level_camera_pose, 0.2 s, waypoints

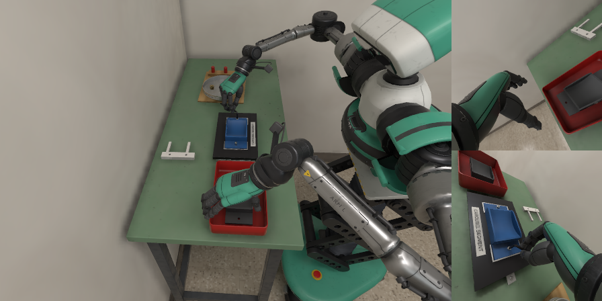R 14 622 857, -6 99 -9, -71 -11 -70, 0, tips 15 38 124, 24 53 125, 5 54 125, -10 43 56, -22 42 51. L 8 527 344, 0 100 0, 100 0 -8, 96, tips 15 10 124, 21 -102 125, 4 -104 125, -12 -104 121, -28 -102 104. Base. Camera 695, -1 71 71, 100 2 0
R503655464494599491429489430000t500500500i500500500m500500500r500500500l500500500 L502632336500600500600500492096t500500500i500500500m500500500r500500500l500500500 B500500500

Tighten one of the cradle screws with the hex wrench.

R504655465493599491425489435000t502516494i498491496m500492496l500500501 Lt500501500i500499500m500501500l500498500
